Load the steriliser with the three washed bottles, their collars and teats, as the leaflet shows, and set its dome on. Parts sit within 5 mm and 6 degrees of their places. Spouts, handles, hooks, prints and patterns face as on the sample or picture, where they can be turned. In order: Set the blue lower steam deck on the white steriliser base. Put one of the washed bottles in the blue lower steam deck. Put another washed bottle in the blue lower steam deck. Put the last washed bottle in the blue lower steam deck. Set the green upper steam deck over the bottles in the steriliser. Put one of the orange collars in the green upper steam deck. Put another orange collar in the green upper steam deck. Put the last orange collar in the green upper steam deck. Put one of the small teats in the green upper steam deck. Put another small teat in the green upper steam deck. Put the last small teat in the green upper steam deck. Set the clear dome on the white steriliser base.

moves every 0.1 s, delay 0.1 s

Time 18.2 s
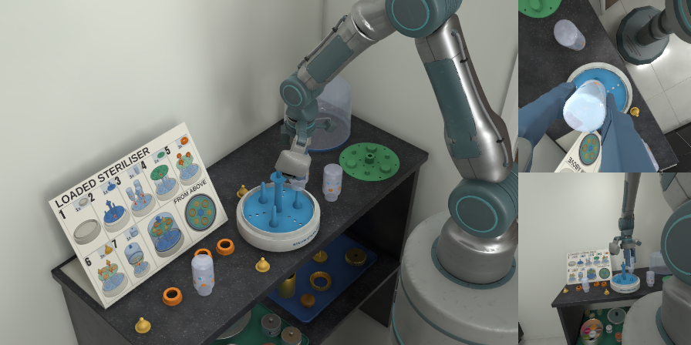C541 R519784570501600500495500400046e567646532

R501529499
R501526499
R501520499500500500500
R501513499
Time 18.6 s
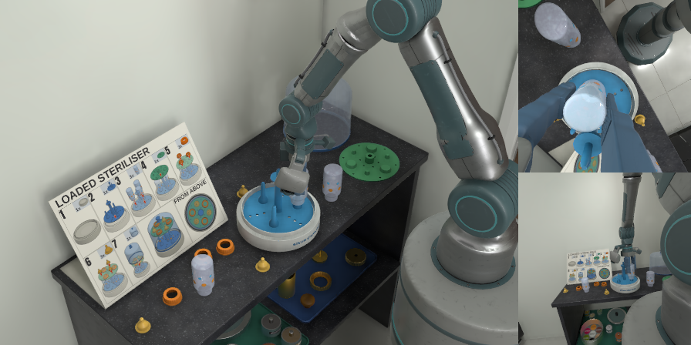C541 R519796570501600500495500400046e561651537

R500507500
R500503500
R501501499
R501500499
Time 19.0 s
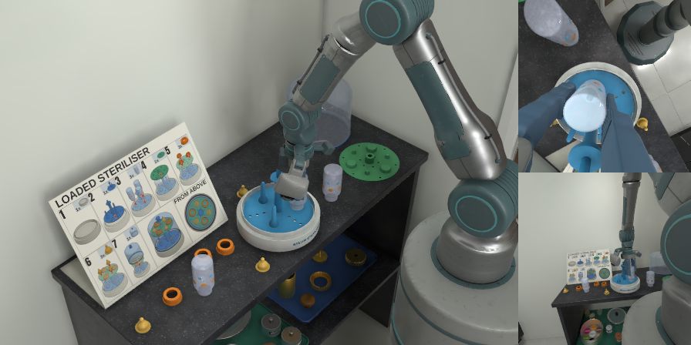C541 R519798570501600500495500400046e559653538

hold
hold
R501499500500500500513
hold
hold
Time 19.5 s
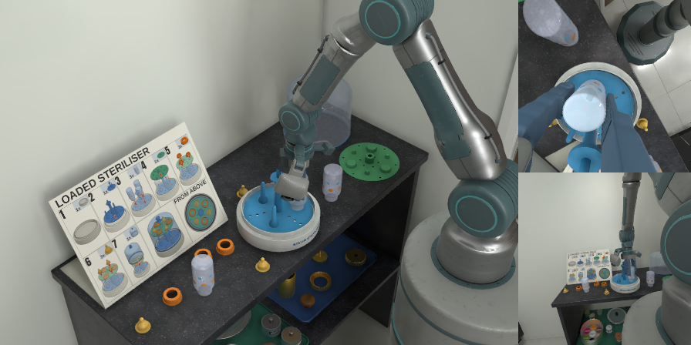C541 R519798570501600500495500400059e559653539

hold
R500494498
R500486497
R502474498
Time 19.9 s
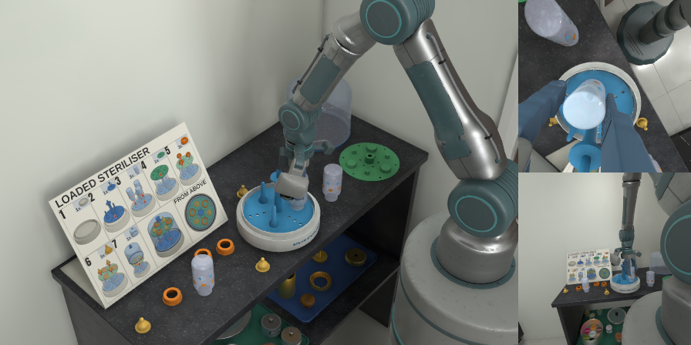C541 R519796569501600500495500400059e560651537

R504461501
R512459509500503500507
R523467520500508500500
R532483529500511500510
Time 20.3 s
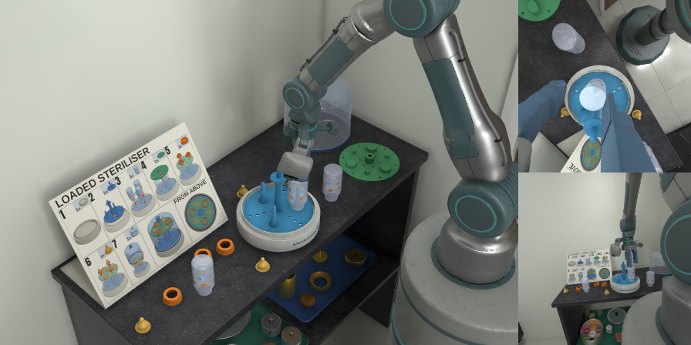C541 R524781573500600500490500401060e571644532

R537498534500512500500
R536513532500511500500
R530525527501510500500
R521529518501507500500
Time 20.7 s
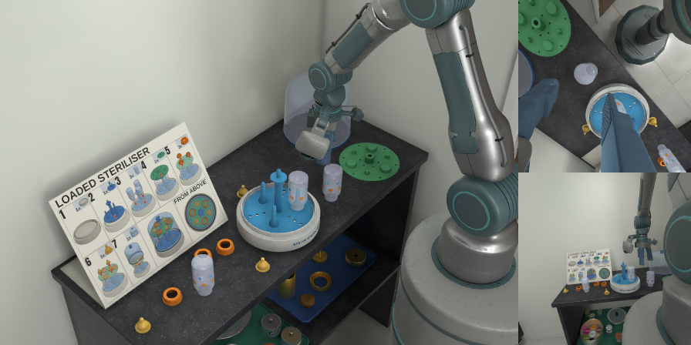C541 R538785587500600500474500404069e576646541

R511526509
R504517502
R501507499
R501501498
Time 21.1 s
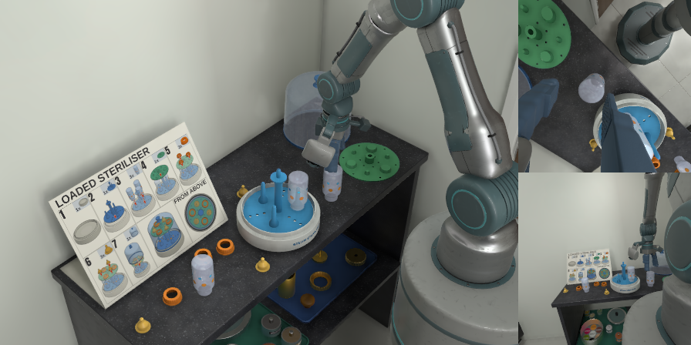C541 R541793590500600500471500404069e574649546

hold
R500499499500501500500
hold
hold
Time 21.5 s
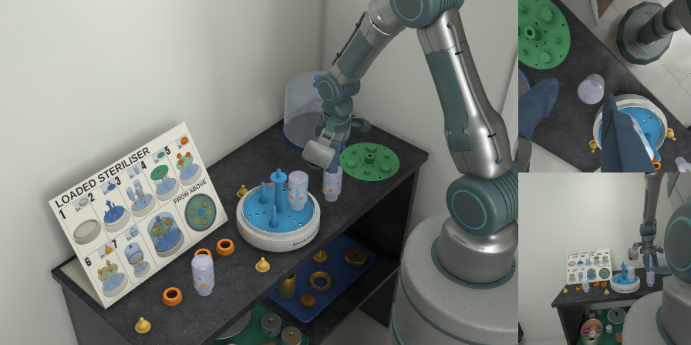C541 R541793590500600500470500404069e574650547

hold
hold
R500499498
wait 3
R501507499
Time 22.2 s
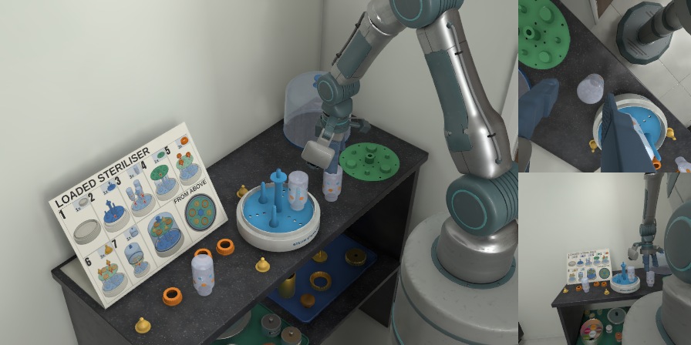C541 R541793589500600500470500404069e573649546

R501517499
R501528499500500499500
R500532499
R500527499
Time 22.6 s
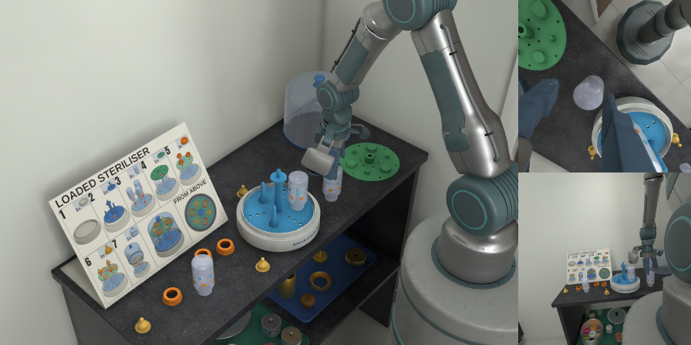C541 R541802589501600500470500404069e568656553

R501518499500500501474
R502509500
R502503501
hold
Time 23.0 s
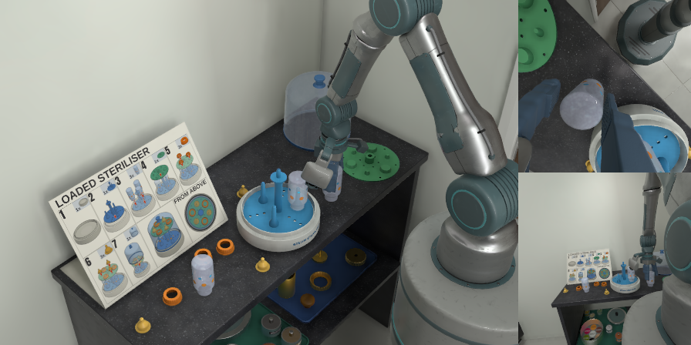C541 R541810590500600500471500404050e567659556

hold
hold
R500499499
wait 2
R498492500
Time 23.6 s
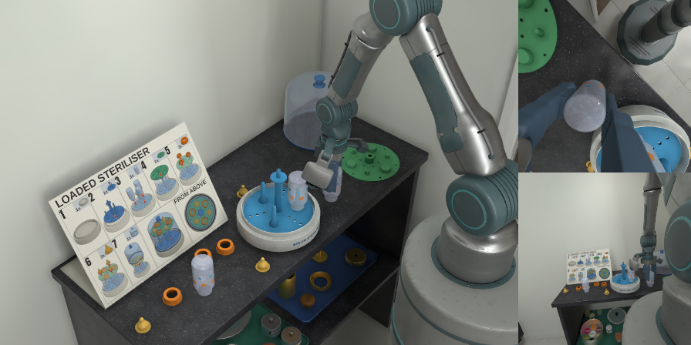C541 R541810590500600500470500404047e566659556

R494484501500501500500
R485474504501504500500
R476468506501506500500
R468466506500508499500
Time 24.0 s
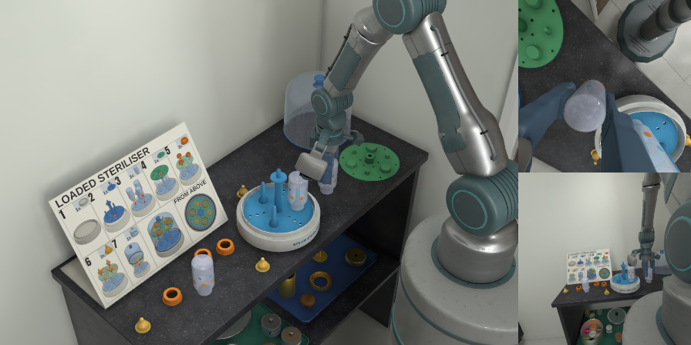C541 R535800592500600500466500406047e567655551

R463467505500509500500
R461468502500510500500
R460468497500510501500
R460469491500510501500
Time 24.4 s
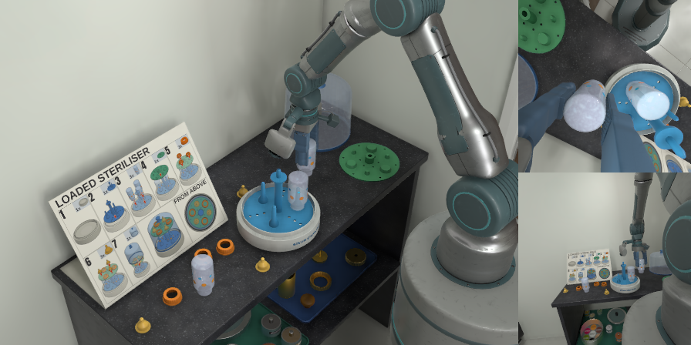C541 R521788593501600500454501411047e565653547

R461471485500511501500
R462474479500512500500
R464478474500511500500
R468487471500510501500
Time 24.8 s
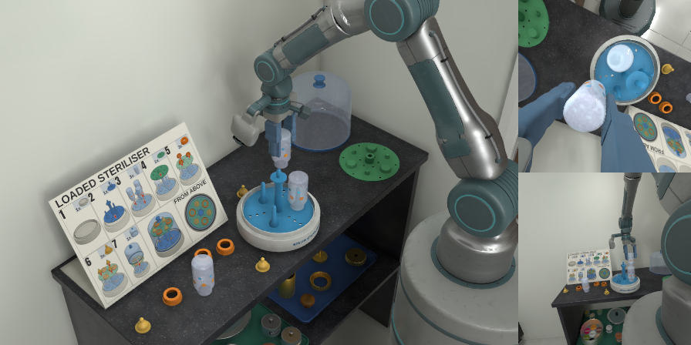C541 R502776585501600501438501422047e560652538

R473496470500509501500
R483506479500506501500
R492512489500503501500
R498510496
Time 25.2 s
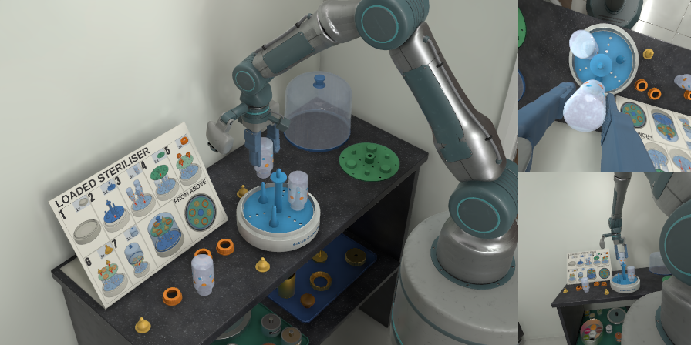C541 R493778576501600501431501428047e556653535

hold
R502499500
R502499500
hold
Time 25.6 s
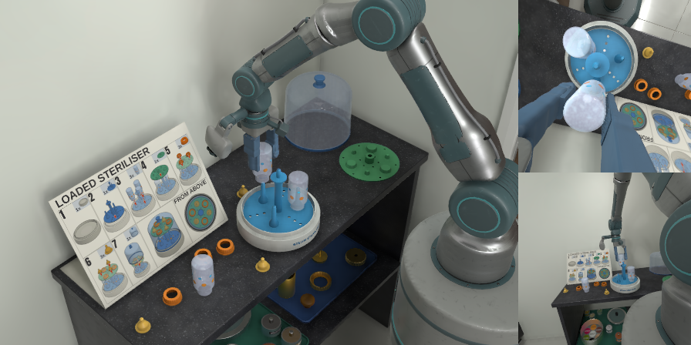C541 R493779576500600501431501428047e555653535

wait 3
R501499500
hold
hold
R502505501499500500500
R503512502498500500500
R502521501
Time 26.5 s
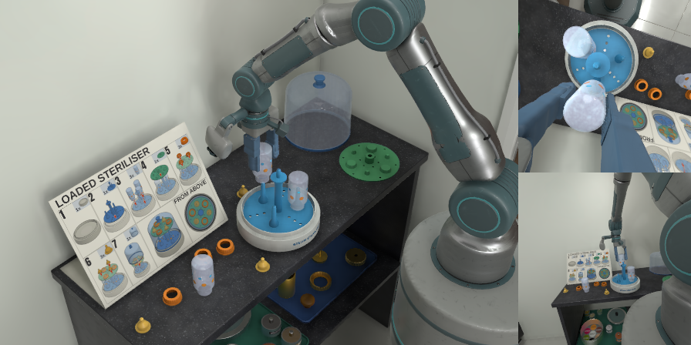C541 R493781576501600500431500428047e554655537

R501527500
R501528499
R501526499
R501520499
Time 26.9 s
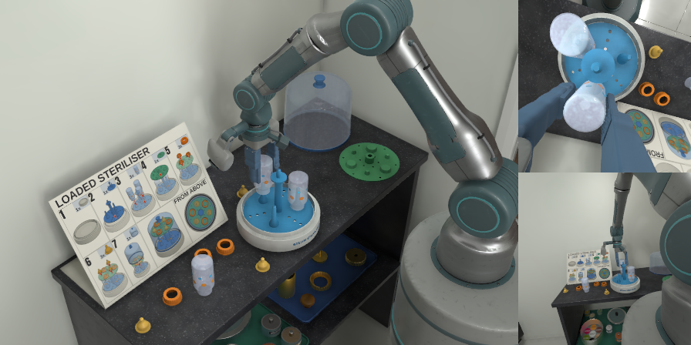C541 R494792577501600499431500428047e549660540

R501513499
R501507499
R501503499
R501501500
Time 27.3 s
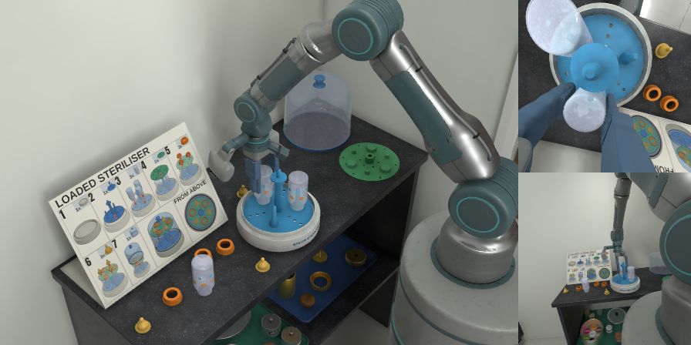C541 R494798576501600499431500428047e547663541

hold
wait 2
R501499499500500500512
hold
hold
